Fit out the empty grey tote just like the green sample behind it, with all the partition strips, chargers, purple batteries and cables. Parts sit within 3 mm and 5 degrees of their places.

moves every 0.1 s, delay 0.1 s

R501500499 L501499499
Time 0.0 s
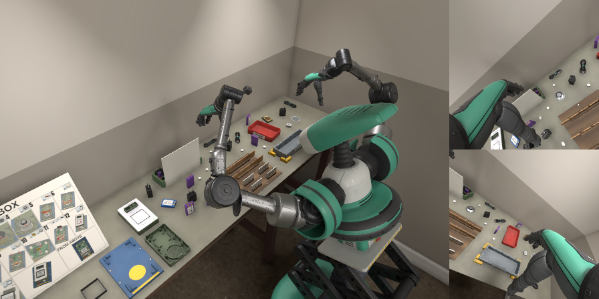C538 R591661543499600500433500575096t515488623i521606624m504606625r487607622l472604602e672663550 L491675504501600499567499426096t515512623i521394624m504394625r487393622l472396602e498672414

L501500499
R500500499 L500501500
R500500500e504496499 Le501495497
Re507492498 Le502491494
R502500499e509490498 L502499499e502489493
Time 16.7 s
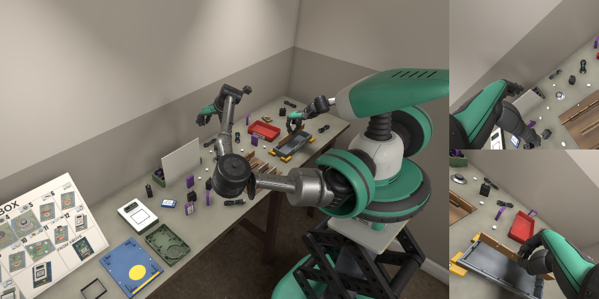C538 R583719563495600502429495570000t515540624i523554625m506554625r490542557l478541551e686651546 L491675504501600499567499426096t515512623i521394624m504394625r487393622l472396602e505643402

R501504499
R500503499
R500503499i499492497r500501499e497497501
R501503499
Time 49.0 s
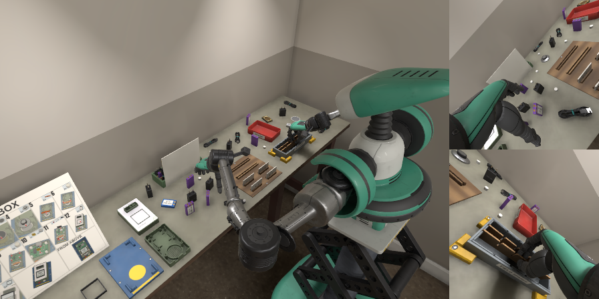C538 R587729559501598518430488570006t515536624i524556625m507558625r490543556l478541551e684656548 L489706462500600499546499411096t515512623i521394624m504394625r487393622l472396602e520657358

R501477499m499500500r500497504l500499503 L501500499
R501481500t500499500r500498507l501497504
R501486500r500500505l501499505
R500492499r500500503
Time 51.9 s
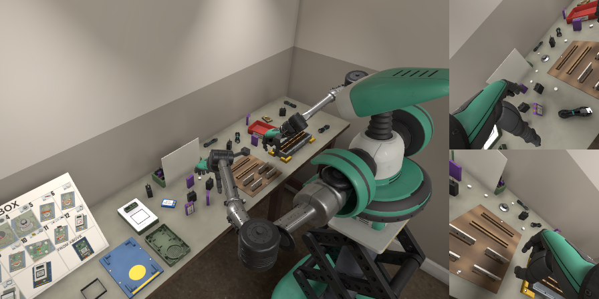C538 R550716520500600501429499571018t515523625i515568626m506543574r490541566l479539560e640651549 L489706462500600499546499411096t515512623i521394624m504394625r487393622l472396602e520657358

R487511484t500507500i500496500
R495513492t500504499i501493499m500500499r500500499l500500499
R499508498t500501500i500497500m500501500r500499500l500500499
Rt500502499i500497499l500500499
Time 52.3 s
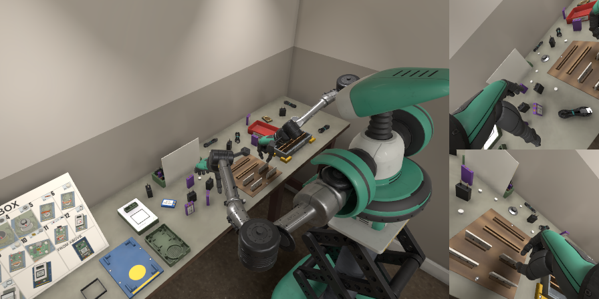C538 R544721515500600500429500570005t515531624i516559625m506543574r490541566l479539559e631654546 L489706462500600499546499411096t515512623i521394624m504394625r487393622l472396602e520657358

R501500500t501507498i501494498m500500499r500500499
Rt500501500i500499500m500499500r500501500l500500501
Rt500504499i501496499m500499499r500500499l501500500
R501504499t500507498i501493498m500500497r500500497l500500498
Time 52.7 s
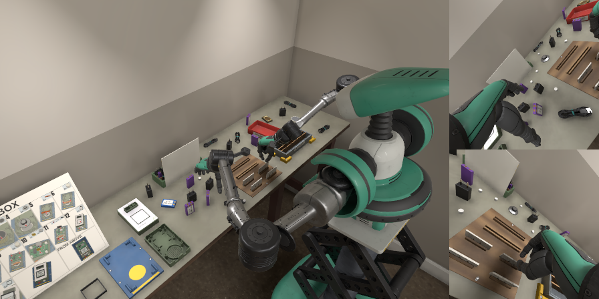C538 R544721515500600500429500570001t516534623i516557625m506543573r490541566l479539559e631654546 L489706462500600499546499411096t515512623i521394624m504394625r487393622l472396602e520657358

R501508499t499499501i499504501m500500501r500500501l500500501
R501511499r500500501l500500501e497502499
R501512499m500500502
R501512500m500500501
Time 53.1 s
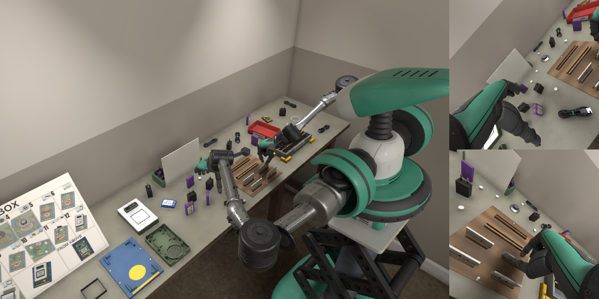C538 R544725515500600500429500570002t515534624i516559625m506543574r490540566l479539560e630655546 L490706462500600499546499411096t515512623i521394624m504394625r487393622l472396602e520657358

R501510500i500501500
R501508499
R500506499
R500503499
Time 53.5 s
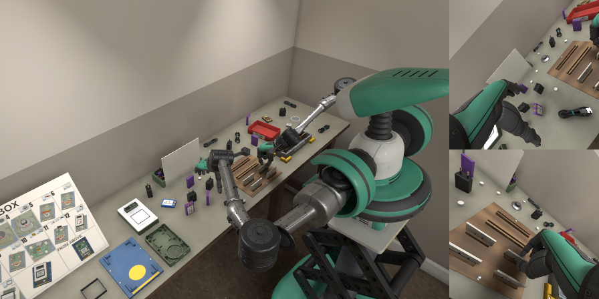C538 R545730515500600500429500570004t515533625i516560626m506543575r490540566l479539560e630657546 L490706462500600499546499411096t515512623i521394624m504394625r487393622l472396602e520657358

hold
hold
Rt500504500i500497500
Rt500506500i500495500
Ri500495500
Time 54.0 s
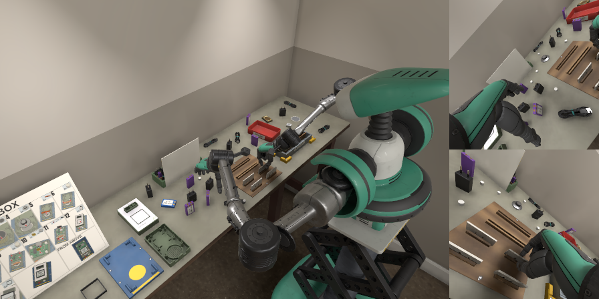C538 R544730515500600500429500570002t515535625i516559626m506543575r490540566l479539560e629657545 L489706462500600499546499411096t515512623i521394624m504394625r487393622l472396602e520657358

Rt501506500i501494500
Rt501505500i501494500
R501494500t501505498i501494498m500500499
R501489499t501509496i502490496m500500497r500500497l500500498
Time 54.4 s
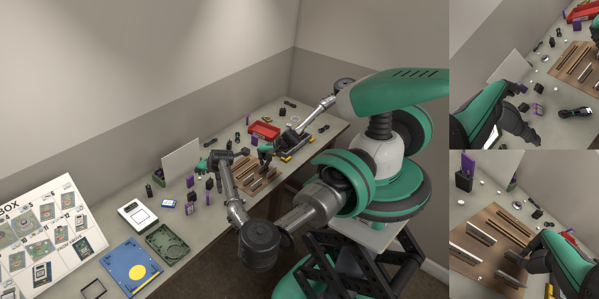C538 R544730515500600500429500570000t515540625i516555626m506543575r490540566l479539560e629657545 L489706462500600499546499411096t515512623i521394624m504394625r487393622l472396602e520657358

R501486499t501514494i502488494l501500497
R501484499t501516494i501491495m500500497r500500497
R500484500m500500497r500500497l501501497
R500486500t502513495i502490495m500500497r500500497
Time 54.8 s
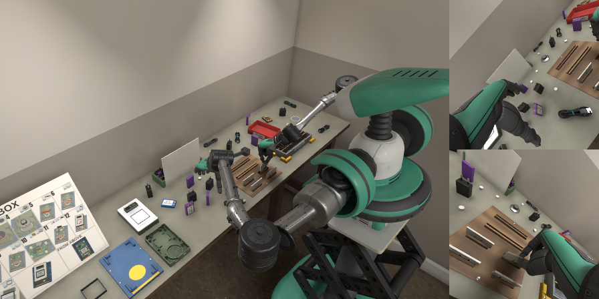C538 R544724515499600500428499570000t514541624i516553625m506543571r490540563l479539557e630655546 L489706462500600499546499411096t515512623i521394624m504394625r487393622l472396602e520657358

R501490500t502511496i502488495m500500497l500500498
R501492500i502487495m500500497r500500497l500500498
hold
R500498499m500500497r500501497l500501498
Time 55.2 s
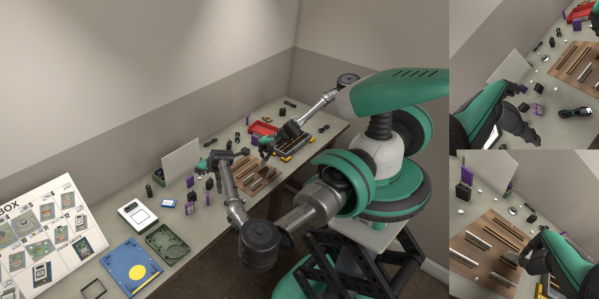C538 R544720515499600500429500570000t514542624i516554625m506544568r490540559l479540554e631652546 L489706462500600499546499411096t515512623i521394624m504394625r487393622l472396602e520657358

hold
Rm500500497l500501498
R502498500500501500500
R505492504500505500500t503510496m500501498r499501499l500501499
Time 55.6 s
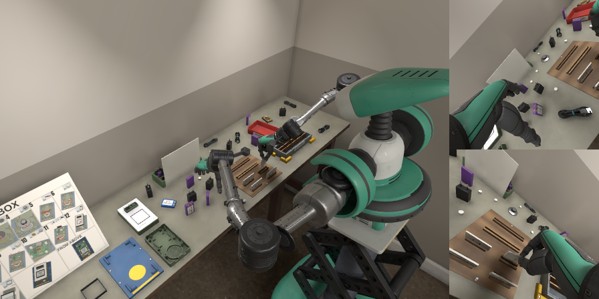C538 R544720515500600500429500570000t514542624i516554625m506544565r490541557l479541552e631652546 L489706462500600499546499411096t515512623i521394624m504394625r487393622l472396602e520657358

R508487508500511500500
R513489513500522500500
R517494517501531501500r500502499
R518497519502537501500
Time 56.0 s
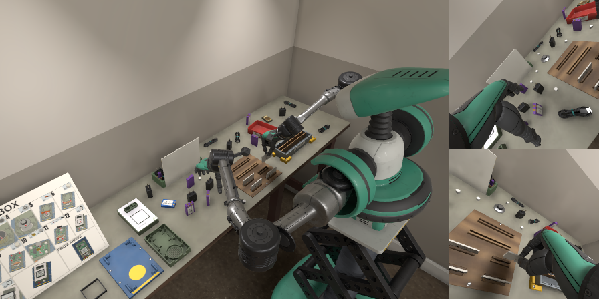C538 R549716519499600500448500585000t515541624i516554625m506545563r490542557l478542551e632651546 L490706462500600499546499411096t515512623i521394624m504394625r487393622l472396602e520657358

R518499519502541500500
R517499518501543499500e484496492
R516499518501543499500e484481490
R516498517502543499500e483472487
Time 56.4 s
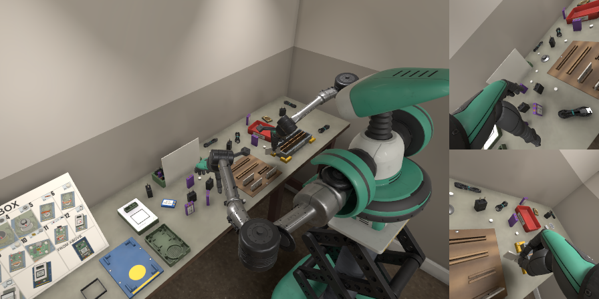C538 R557715528499600502513499599000t515541624i516554625m506545563r490543556l478542551e626648543 L489706462500600499546499411096t515512623i521394624m504394625r487393622l472396602e520657358

R515498516502543499500e484470485
R514497516502543499500e484474484
R514497516502543499500e489486489
R514498515501543499500e492500495
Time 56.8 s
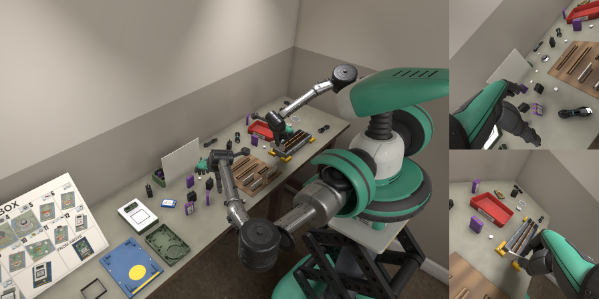C538 R562715534501600504563497578000t515541624i516554625m506545563r490543556l478542551e621639539 L489706462500600499546499411096t515512623i521394624m504394625r487393622l472396602e520657358

R513498515501543499500e495502497
R513499514501543499500e498503499
R512498513501542499500e500507502
R513499513500542499500e505510506
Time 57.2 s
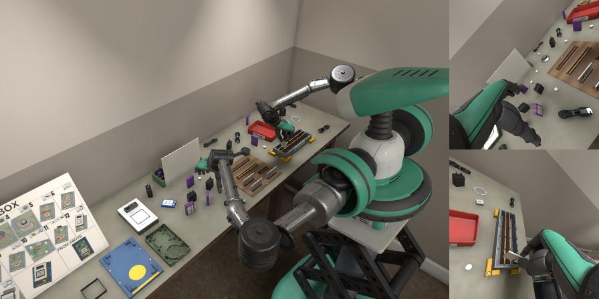C538 R568714540504600503597495524000t515541624i516554625m506545563r490543556l478542551e619639537 L489706462500600499546499411096t515512623i521394624m504394625r487393622l472396602e520657358

R513499514500542499500e509510508
R513499515500542499500e511512510
R513499514500542499500
R514498514500542500500
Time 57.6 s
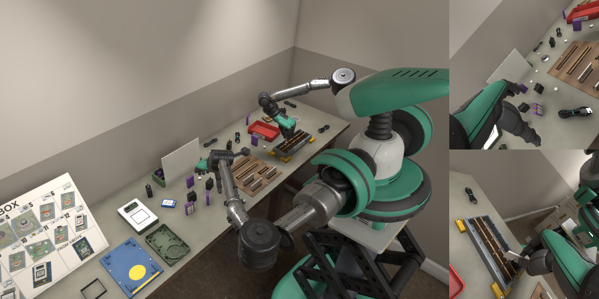C538 R573714547507600499592493462000t515541624i516554625m506545563r490543556l478542551e622644541 L489706462500600499546499411096t515512623i521394624m504394625r487393622l472396602e520657358

R514498514500542500500
R514498514499542500500
R514499514499542499500
R515499515499541499500
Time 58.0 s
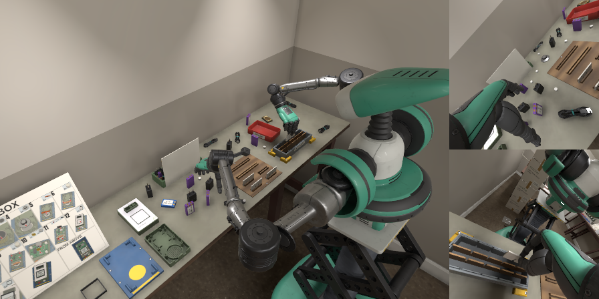C538 R579713553505600494551492415000t515541624i516554625m506545563r490543556l478542551e633647546 L489706462500600499546499411096t515512623i521394624m504394625r487393622l472396602e520657358

R515499515499542500500
R516498516499542501500
R517498516499542501500
R518498517499542500500
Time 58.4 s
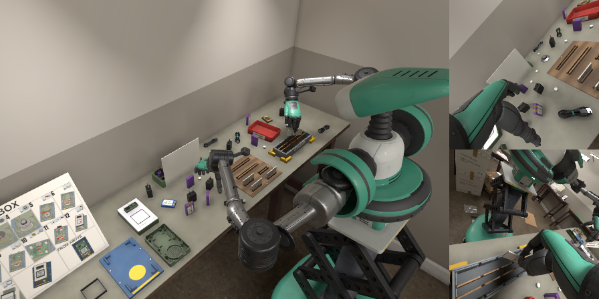C538 R586713560501600490491490401000t515541624i516554625m506545563r490543556l478542551e651648551 L489706462500600499546499411096t515512623i521394624m504394625r487393622l472396602e520657358

R518498517499541500500
R518499517499538501500
R518501517499534501500
R516505516500528501500
